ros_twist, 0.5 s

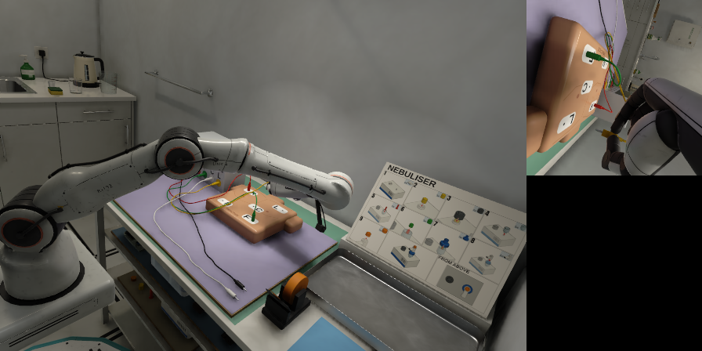R 748 -209 969, 79 46 -41, -52 85 -4, 0, tips 24 52 155, 26 79 157, 9 63 92, -14 60 82, -31 58 74. Base. Camera -98 -721 1424, 74 54 -39, 64 -75 16

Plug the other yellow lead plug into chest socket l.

twist: {linear: {x: 0.041, y: 0.016, z: 0.005}, angular: {x: 0.14, y: -0.12, z: -0.11}}
gripper: {position: 0.000}
thumb: {thumb_x: 0.000, thumb_y: 0.000, thumb_z: 0.000}
index: {index_x: 0.000, index_y: 0.000, index_z: 0.000}
middle: {middle_x: 0.000, middle_y: 0.000, middle_z: 0.000}
ring: {ring_x: 0.000, ring_y: 0.000, ring_z: 0.000}
little: {little_x: 0.000, little_y: 0.000, little_z: 0.000}
cmd_vel: {linear: {x: 0.000, y: 0.000}, angular: {z: 0.000}}
